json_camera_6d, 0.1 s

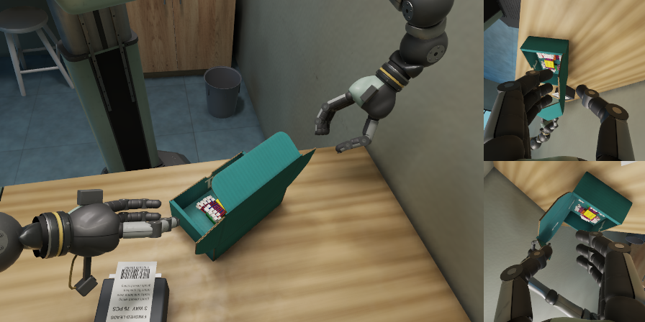R -139 101 541, 69 1 72, -72 -4 69, 36, tips 0 -28 145, 23 26 147, 0 26 147, -23 26 147. L 198 -52 688, -57 68 46, 61 73 -32, 35, tips 0 28 145, 23 -26 146, 0 -26 146, -23 -26 146. Base. Camera 1515, 9 -63 -77
{"right": {"position": [-0.139, 0.101, 0.541], "rotation": [-0.040, 0.999, 0.018, -0.720, -0.041, 0.693], "gripper": 0.036, "thumb": [0.000, -0.028, 0.145], "index": [0.023, 0.026, 0.147], "middle": [0.000, 0.026, 0.147], "ring": [-0.023, 0.026, 0.147]}, "left": {"position": [0.198, -0.052, 0.688], "rotation": [0.551, -0.093, 0.829, 0.608, 0.726, -0.323], "gripper": 0.035, "thumb": [0.000, 0.028, 0.145], "index": [0.023, -0.026, 0.146], "middle": [0.000, -0.026, 0.146], "ring": [-0.023, -0.026, 0.146]}, "base": [0.000, 0.000, 0.000]}

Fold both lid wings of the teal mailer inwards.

{"right": {"position": [-0.129, 0.107, 0.534], "rotation": [-0.258, 0.962, 0.094, -0.768, -0.263, 0.584], "gripper": 0.036, "thumb": [0.000, -0.028, 0.145], "index": [0.023, 0.025, 0.147], "middle": [0.000, 0.026, 0.147], "ring": [-0.023, 0.026, 0.147]}, "left": {"position": [0.198, -0.051, 0.688], "rotation": [0.550, -0.094, 0.830, 0.609, 0.725, -0.321], "gripper": 0.036, "thumb": [0.000, 0.028, 0.145], "index": [0.023, -0.026, 0.146], "middle": [0.000, -0.026, 0.146], "ring": [-0.023, -0.026, 0.146]}, "base": [0.000, 0.000, 0.000]}
